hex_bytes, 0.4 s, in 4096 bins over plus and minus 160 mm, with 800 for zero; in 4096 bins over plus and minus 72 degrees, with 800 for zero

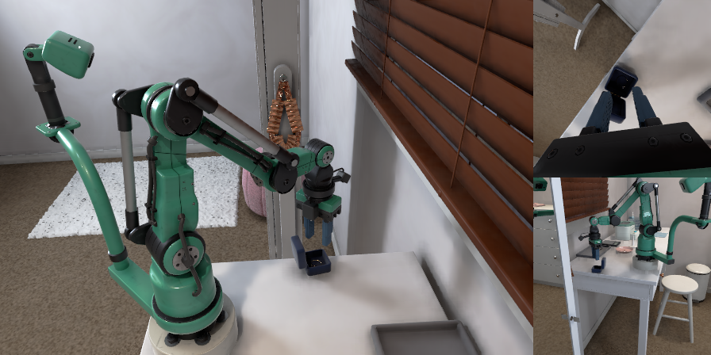R 72 498 603, 0 100 0, 77 0 -64, 28. Camera 579, -3 52 86, 100 6 0

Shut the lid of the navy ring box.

60664F7897AB8A5620FFC
